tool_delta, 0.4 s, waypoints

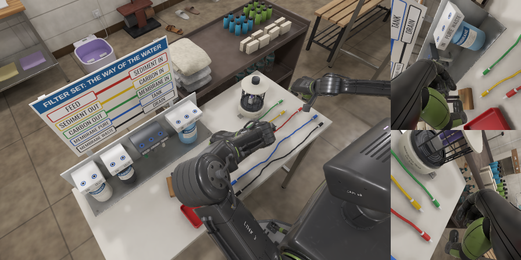R 402 825 735, 30 91 27, -68 0 73, 9, tips 17 29 106, 18 62 107, 7 43 74, -10 40 66, -22 40 59. L 28 767 426, -31 92 -25, 64 1 -77, 9, tips 17 -29 106, 18 -62 107, 6 -43 74, -10 -41 66, -21 -39 59. Base. Camera 947, -6 82 57, 100 7 0

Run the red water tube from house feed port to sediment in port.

R501491586500488503499t500502500i499502501m500500501r500501500l501499501 L572500620501487504499t500498501i499498501m500499500r500500500l500500501 B500500500
